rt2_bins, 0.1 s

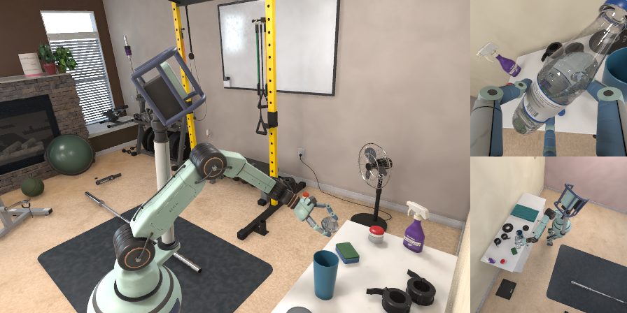R 496 496 191, 86 9 -51, -35 -61 -71, 77, tips 0 -37 146, 42 28 148, -44 29 148. Camera 709 -496 899, -49 79 -38, 86 51 -7

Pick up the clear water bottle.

0 128 126 124 135 131 128 143 128 128 128 128 128 128 128 128 128
